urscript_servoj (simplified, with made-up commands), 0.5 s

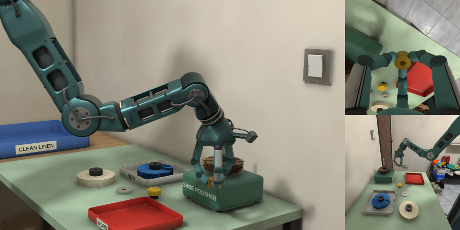R joints 7 23 89 22 -78 147, 560 -21 113, 0 0 -100, -89 -46 0, 24, tips 0 -20 151, 18 10 151, -17 10 151. Torso joints 746. Base. Camera 305 -1165 479, 13 98 -17, 99 -13 1
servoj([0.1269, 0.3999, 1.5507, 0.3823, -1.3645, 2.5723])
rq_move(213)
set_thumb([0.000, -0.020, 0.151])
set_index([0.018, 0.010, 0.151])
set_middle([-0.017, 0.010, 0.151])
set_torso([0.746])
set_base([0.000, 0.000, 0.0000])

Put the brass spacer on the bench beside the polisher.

servoj([0.1257, 0.3697, 1.2555, 0.4302, -1.0610, 2.4333])
rq_move(239)
set_thumb([0.000, 0.001, 0.141])
set_index([-0.009, -0.006, 0.134])
set_middle([0.009, -0.005, 0.134])
set_base([0.000, 0.000, 0.0004])
